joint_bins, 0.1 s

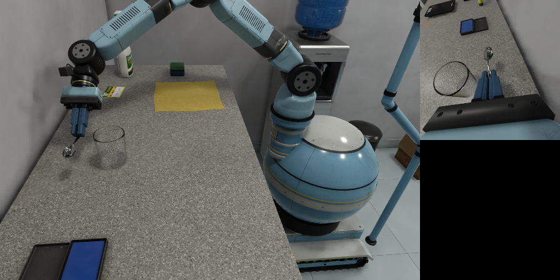R joints 4 48 33 78 36 46 85, 916 379 88, 4 79 -61, 100 -4 1, 6. Camera 645 1060 526, -10 -81 -57, -99 10 4

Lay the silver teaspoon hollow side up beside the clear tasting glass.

128 129 128 128 127 129 126 11
